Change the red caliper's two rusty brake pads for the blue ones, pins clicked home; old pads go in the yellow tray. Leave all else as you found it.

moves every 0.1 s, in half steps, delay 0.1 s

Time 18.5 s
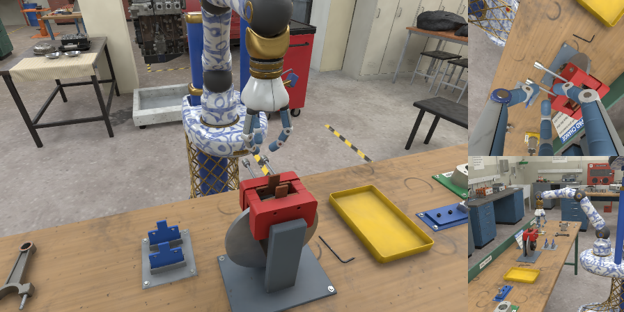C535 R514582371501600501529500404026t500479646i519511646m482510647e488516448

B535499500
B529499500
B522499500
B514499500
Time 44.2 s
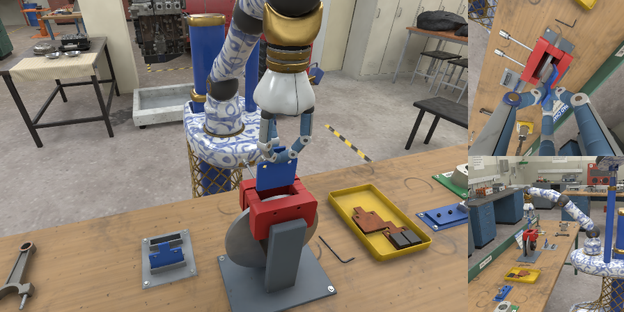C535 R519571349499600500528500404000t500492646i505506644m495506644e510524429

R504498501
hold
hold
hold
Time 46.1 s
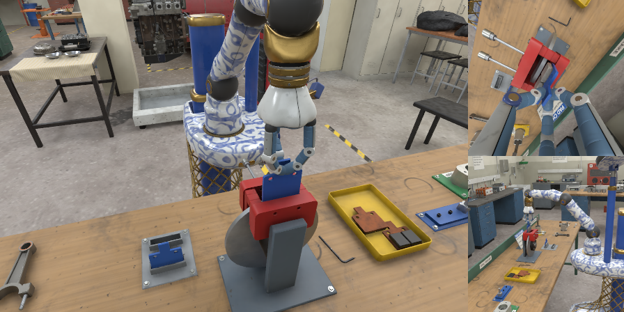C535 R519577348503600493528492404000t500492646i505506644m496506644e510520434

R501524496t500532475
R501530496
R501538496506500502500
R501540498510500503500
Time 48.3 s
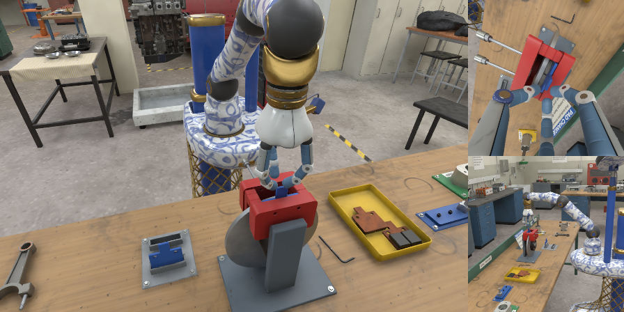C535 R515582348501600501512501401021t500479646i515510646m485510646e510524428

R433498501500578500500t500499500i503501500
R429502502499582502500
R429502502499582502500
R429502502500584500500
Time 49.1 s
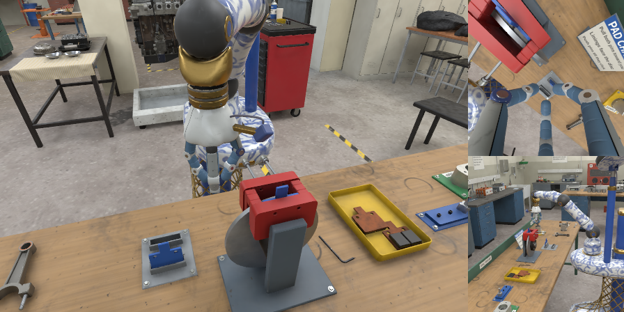C535 R485584349501600500409501458026t500478646i518511646m482510646e505524427

R447550503500582500500
R451564504499584498500
R452570507499584498500
R453572509499584498500e512520481
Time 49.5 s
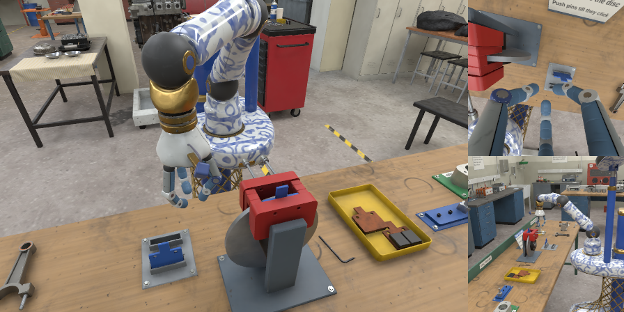C535 R473598350502600499402503520026t500478646i518511646m482510646e505526425

R456572508499582498500e513526479
R455574505499582498500
R452572507499584498500
R456568508498580499500
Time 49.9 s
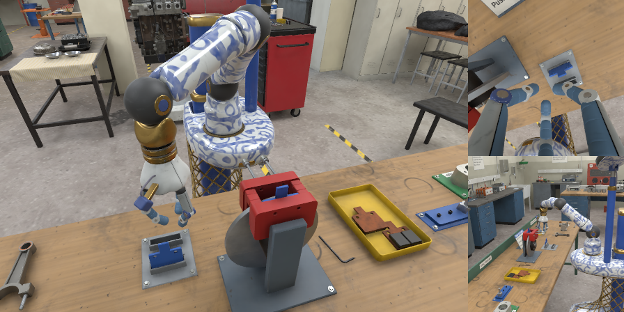C535 R464612351503600497428505569026t500478646i518511646m482510646e507531421

R460564507498574499500
R470548504498554499500
R480528503498532499500
R493512502498516499500
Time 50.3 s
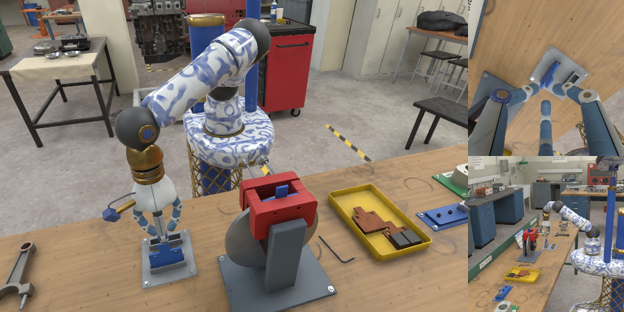C535 R456624353502600494470506595026t500478646i518511646m482510646e507538415

R498504501
R500500500500500500500
hold
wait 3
R500504500
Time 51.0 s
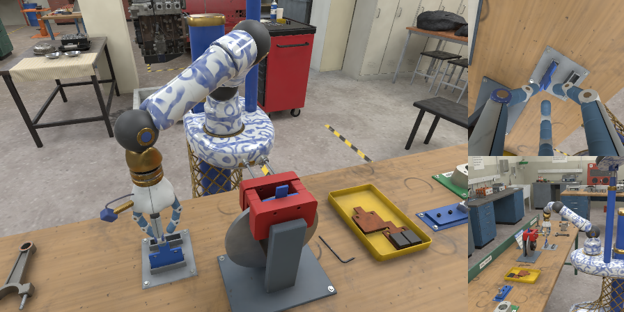C535 R456625353502600494472506596026t500478646i518511646m482510646e507538415

R500512500
R498522499
R498530499t500502500i499499500m502499500
R500534500t500504500i497498500m504498500
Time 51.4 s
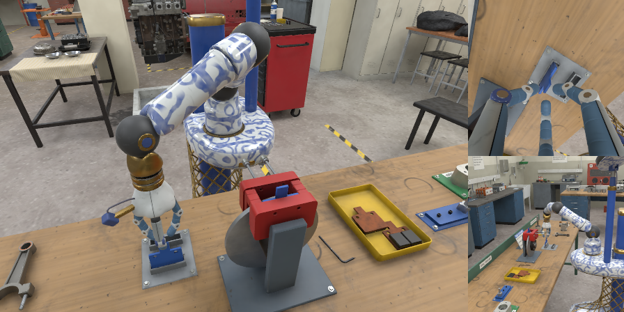C535 R456629353502600494472506596026t500479646i518511646m482510646e506540414

R500532500t500504500e505518489
R499524502t500504500i497498500m504498500
R499514502502498501500t500504500i497498500m504498500
R500506500t500504500i497498500m504498500
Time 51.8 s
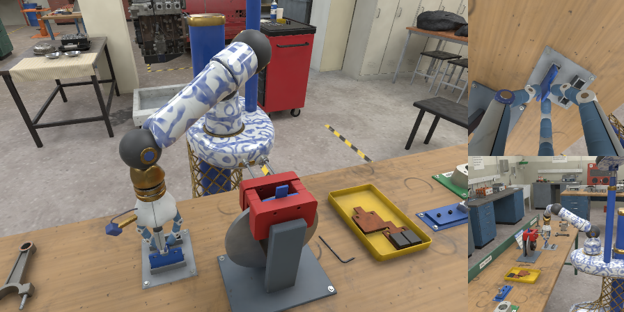C535 R456635353502600494472506596016t500484646i515509646m486508646e507543412

R500502500500500500500t500504500i497498500m504498500
R500500500t500504500i497498500m504497500
Rt500504500i497498500m504497500
Rt500499500i496498500m500499500
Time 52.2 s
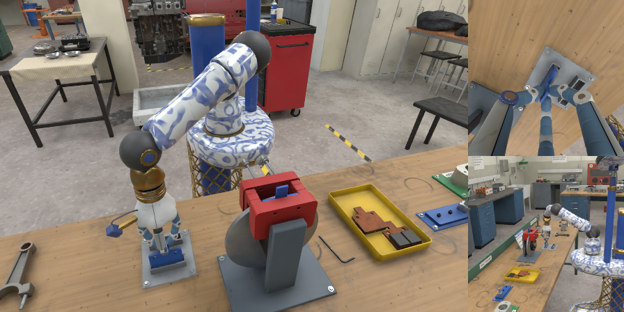C535 R456635353502600494472506596009t500487647i512507646m490506647e507543412

Ri496498500
Ri496497500m499500499
Rt500501500i496497500
Rt500501500i496497500
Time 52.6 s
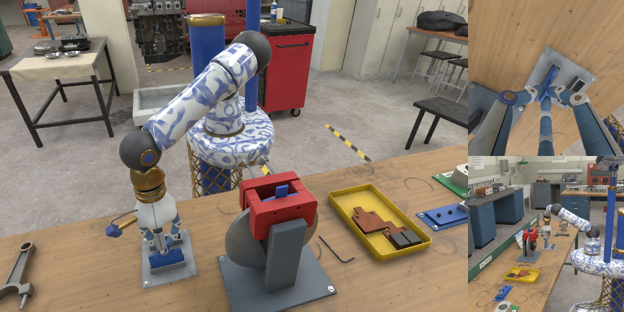C535 R456635353502600494472506596007t500486647i508505647m490506646e507543412

Rt500507497i492495495m508496496
Rt500520488i477486481m524486483
Rt500531478i467479464m535480467
R500498500t500533475i465478460m536479462
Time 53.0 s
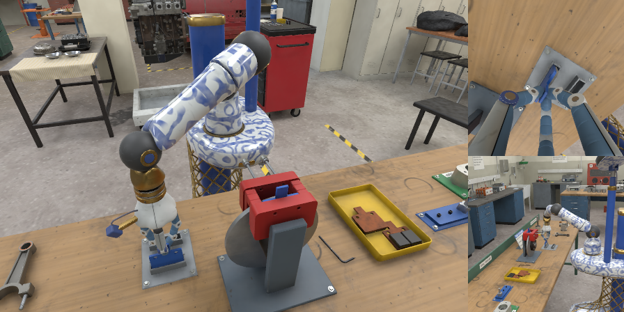C535 R456635353502600495472506596000t500488646i504504645m494504644e507543412

R499488502i465479460
R499474502m534480463
R499452502
R501432504499496502500
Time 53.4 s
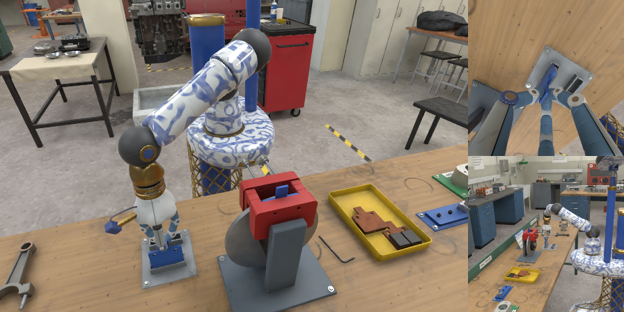C535 R456630353501600495472506596000t500489645i504504645m495504644e507540413

R507426504499480502500t500531477i465478460
R516426501500462500500
R525426499500442500500
R532430499501424502500
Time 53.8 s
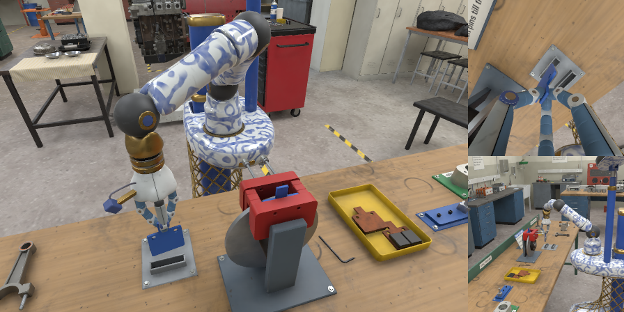C535 R459614353502600495446506584000t500489645i504504645m495504644e506532420

R536430498501416504500e498470527
R538430499501414502500e496472526
R538430499501416502500e491474522
R537430496501414502500
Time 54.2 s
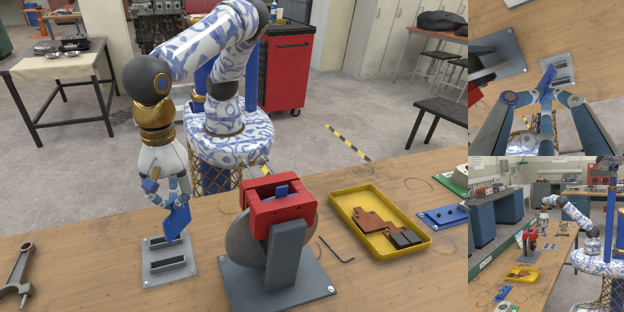C535 R467598353502600497406503534000t500489645i504504645m495504644e505525426

R538430497501414502500
R538432499501414502500
R538432499502414501500
R538430497502414501500
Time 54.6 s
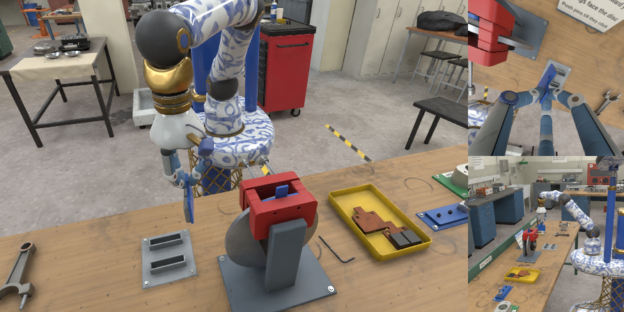C535 R475585352501600499403501477000t500489645i504504645m495504644e503522429

R542436498499414502500
R550444500499414502500
R561460506502416501500
R573476507502420501500
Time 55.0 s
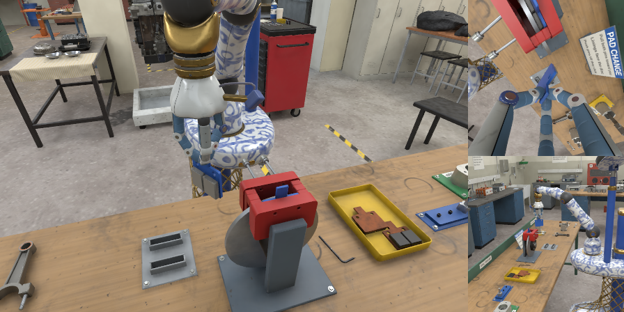C535 R487572352500600500444500417000t500489645i504504645m495504644e502519432

R587490509500420500500e526494516
R597498512500420500500
R596502514501424498500
R586504513501430498500
